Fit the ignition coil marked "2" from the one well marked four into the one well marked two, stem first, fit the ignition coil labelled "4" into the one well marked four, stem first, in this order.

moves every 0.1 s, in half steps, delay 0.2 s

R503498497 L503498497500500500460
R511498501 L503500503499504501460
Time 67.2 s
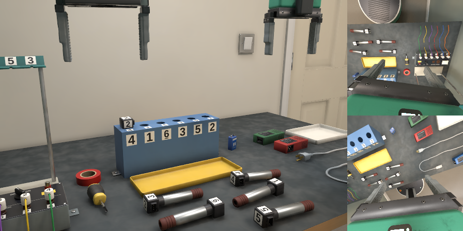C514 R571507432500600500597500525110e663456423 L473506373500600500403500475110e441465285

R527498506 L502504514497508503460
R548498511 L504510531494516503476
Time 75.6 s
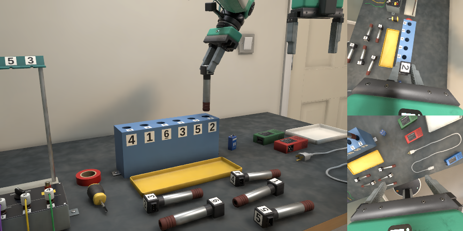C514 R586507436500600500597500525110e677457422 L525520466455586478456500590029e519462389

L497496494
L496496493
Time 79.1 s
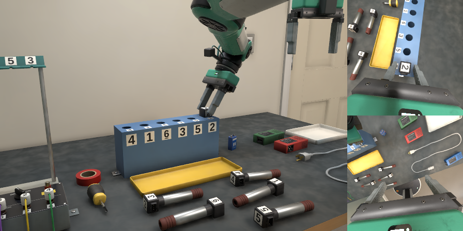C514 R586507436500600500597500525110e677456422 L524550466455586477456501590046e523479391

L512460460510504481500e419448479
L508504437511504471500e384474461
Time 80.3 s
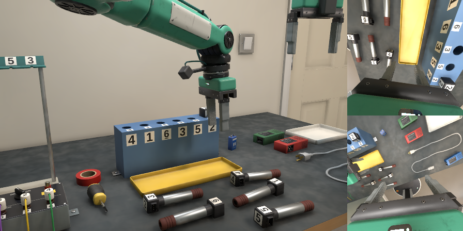C514 R586507436500600500597500525110e677457422 L529554431511599502465502594051e466475359

L506550449512504468500
L506546459511504474500
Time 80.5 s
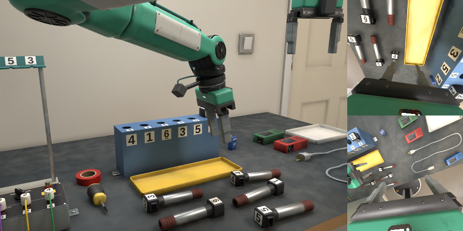C514 R586507436500600500597500525110e677457422 L530560424523597508467501594051e459480351

L506532471508504482500
L505518482503502489500
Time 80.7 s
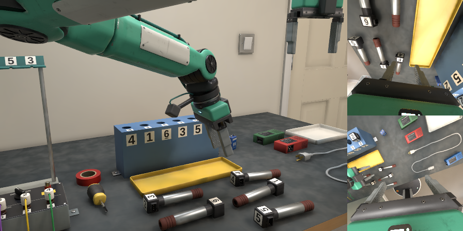C514 R585507436500600500597500525110e677457422 L531565418535593511468501595051e455486343

L503508492
L500502497501500499500
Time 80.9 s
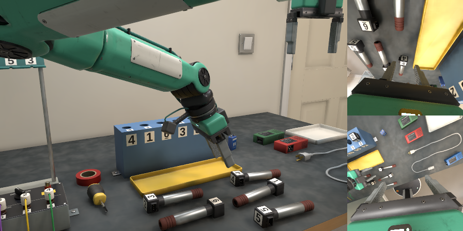C514 R585507436501600500597499525110e677457422 L531569415542590513470500595051e452490338

hold
hold
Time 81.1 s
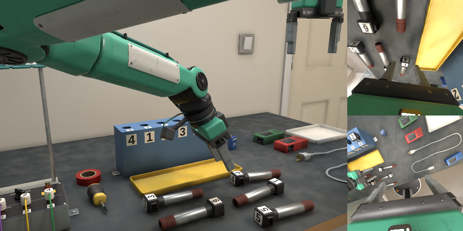C514 R585507436501600500597499525110e677457422 L531570414544589514470500595051e452491337

hold
hold
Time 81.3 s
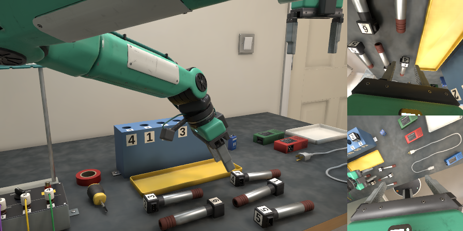C514 R585507436501600500597499525110e677457422 L531571414544588514470500595051e452491337

L506498500
L507498502
hold
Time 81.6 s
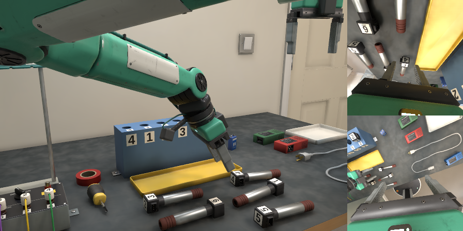C514 R585507436501600500597499525110e677457422 L531571414544588514470500595051e452491337

hold
hold
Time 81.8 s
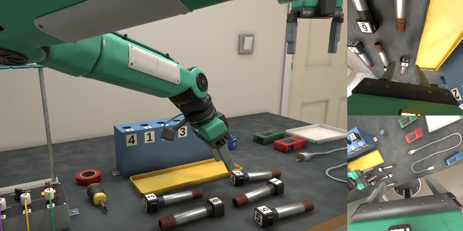C514 R585507436501600500597499525110e677457422 L532571415544588514470500595051e452491337

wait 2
L513512502
L525526504
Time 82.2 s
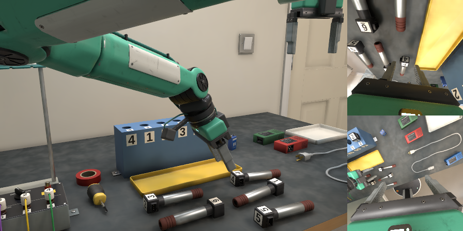C514 R585507436501600500597499525110e677457422 L532571415544588514470500595051e452491337

L532540506500498500500e521520529
L536546508e524520532
